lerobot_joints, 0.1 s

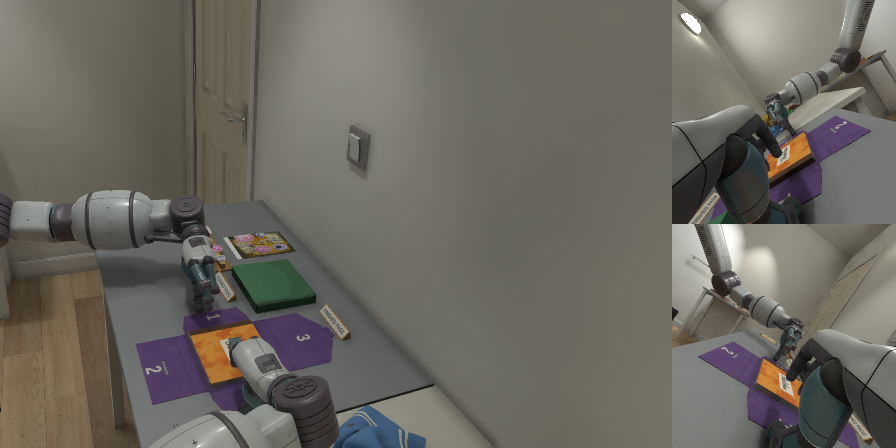R joints 57 30 -25 76 107 -78 -79, 730 -128 35, 1 57 -82, 0 82 57, 40, tips 22 16 145, 22 100 146, 8 54 93. L joints 60 34 -32 75 113 -75 -82, 734 137 34, 1 -56 -83, 1 83 -56, 40, tips 22 -16 145, 22 -99 146, 8 -54 93. Torso joints 465. Base. Camera 462 -886 713, 45 80 -40, 89 -45 9
{"right_j1.pos": 56.7, "right_j2.pos": 29.7, "right_j3.pos": -25.2, "right_j4.pos": 76.2, "right_j5.pos": 107.5, "right_j6.pos": -78.4, "right_j7.pos": -79.1, "right_grip.pos": 34, "right_thumb_x.pos": 21.5, "right_thumb_y.pos": 16.2, "right_thumb_z.pos": 145.3, "right_index_x.pos": 22.4, "right_index_y.pos": 99.6, "right_index_z.pos": 146.2, "right_middle_x.pos": 8.3, "right_middle_y.pos": 54.3, "right_middle_z.pos": 92.8, "left_j1.pos": 59.6, "left_j2.pos": 33.7, "left_j3.pos": -32.2, "left_j4.pos": 75.3, "left_j5.pos": 113.4, "left_j6.pos": -75.0, "left_j7.pos": -81.7, "left_grip.pos": 34, "left_thumb_x.pos": 21.9, "left_thumb_y.pos": -15.9, "left_thumb_z.pos": 145.1, "left_index_x.pos": 22.1, "left_index_y.pos": -98.7, "left_index_z.pos": 145.9, "left_middle_x.pos": 8.4, "left_middle_y.pos": -54.2, "left_middle_z.pos": 93.1, "t1.pos": 464.9, "forward.pos": 0.0, "left.pos": 0.0, "turn_left.pos": 0.0}

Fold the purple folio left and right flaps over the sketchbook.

{"right_j1.pos": 56.6, "right_j2.pos": 29.5, "right_j3.pos": -25.1, "right_j4.pos": 76.6, "right_j5.pos": 107.6, "right_j6.pos": -78.4, "right_j7.pos": -78.7, "right_grip.pos": 35, "right_thumb_x.pos": 23.5, "right_thumb_y.pos": 15.2, "right_thumb_z.pos": 145.3, "right_index_x.pos": 22.0, "right_index_y.pos": 100.1, "right_index_z.pos": 146.4, "right_middle_x.pos": 8.3, "right_middle_y.pos": 54.3, "right_middle_z.pos": 92.3, "left_j1.pos": 59.3, "left_j2.pos": 33.7, "left_j3.pos": -31.8, "left_j4.pos": 75.6, "left_j5.pos": 114.0, "left_j6.pos": -75.2, "left_j7.pos": -81.5, "left_grip.pos": 36, "left_thumb_x.pos": 22.1, "left_thumb_y.pos": -12.9, "left_thumb_z.pos": 146.1, "left_index_x.pos": 21.2, "left_index_y.pos": -99.2, "left_index_z.pos": 146.5, "left_middle_x.pos": 8.4, "left_middle_y.pos": -54.1, "left_middle_z.pos": 92.4, "t1.pos": 464.5, "forward.pos": -0.1, "left.pos": 0.0, "turn_left.pos": 0.0}
